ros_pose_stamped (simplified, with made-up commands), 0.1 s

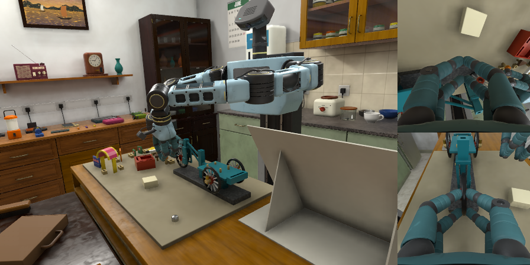R 436 -122 91, 4 90 -44, 100 -4 1, 2, tips 18 -8 130, 19 9 131, -19 9 131, -19 -9 131. L 545 -20 127, -18 -25 -95, -3 -97 26, 0, tips 19 5 131, 19 -7 131, -19 -6 131, -19 7 131. Base. Camera 979 729 404, -60 -77 -23, -78 62 -6
right_pose: {position: {x: 0.4363, y: -0.1224, z: 0.0908}, orientation: {x: -0.610, y: -0.588, z: -0.387, w: 0.364}}
right_gripper: {position: 0.0017}
right_thumb: {thumb_x: 0.0182, thumb_y: -0.0084, thumb_z: 0.1303}
right_index: {index_x: 0.0186, index_y: 0.0094, index_z: 0.1308}
right_middle: {middle_x: -0.0186, middle_y: 0.0093, middle_z: 0.1307}
right_ring: {ring_x: -0.0186, ring_y: -0.0087, ring_z: 0.1306}
left_pose: {position: {x: 0.5451, y: -0.0205, z: 0.1267}, orientation: {x: 0.988, y: -0.027, z: -0.087, w: 0.128}}
left_gripper: {position: 0.0000}
left_thumb: {thumb_x: 0.0186, thumb_y: 0.0053, thumb_z: 0.1309}
left_index: {index_x: 0.0186, index_y: -0.0071, index_z: 0.1312}
left_middle: {middle_x: -0.0186, middle_y: -0.0056, middle_z: 0.1312}
left_ring: {ring_x: -0.0186, ring_y: 0.0072, ring_z: 0.1312}
base: {forward: 0.0000, left: 0.0000, turn_left: 0.000}

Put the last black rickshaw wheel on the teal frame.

right_pose: {position: {x: 0.4360, y: -0.1154, z: 0.0911}, orientation: {x: -0.610, y: -0.588, z: -0.387, w: 0.364}}
right_gripper: {position: 0.0000}
right_thumb: {thumb_x: 0.0182, thumb_y: 0.0046, thumb_z: 0.1243}
right_index: {index_x: 0.0186, index_y: -0.0145, index_z: 0.1169}
right_middle: {middle_x: -0.0186, middle_y: -0.0133, middle_z: 0.1176}
right_ring: {ring_x: -0.0186, ring_y: 0.0143, ring_z: 0.1176}
left_thumb: {thumb_x: 0.0186, thumb_y: 0.0020, thumb_z: 0.1294}
left_index: {index_x: 0.0186, index_y: -0.0023, index_z: 0.1293}
left_middle: {middle_x: -0.0186, middle_y: -0.0011, middle_z: 0.1295}
left_ring: {ring_x: -0.0186, ring_y: 0.0027, ring_z: 0.1296}
base: {forward: 0.0000, left: 0.0003, turn_left: 0.000}
